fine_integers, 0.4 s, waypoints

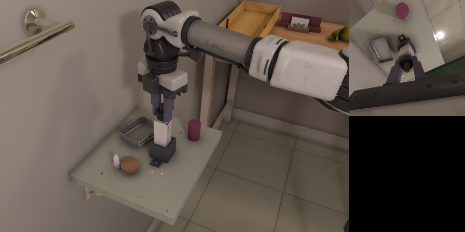R 704 -494 136, 0 0 -100, -23 97 0, 26. Camera 1015 13 571, -45 -66 -60, -83 55 2
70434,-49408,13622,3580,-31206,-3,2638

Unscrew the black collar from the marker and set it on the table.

70345,-49429,13631,17860,-25847,-15,36
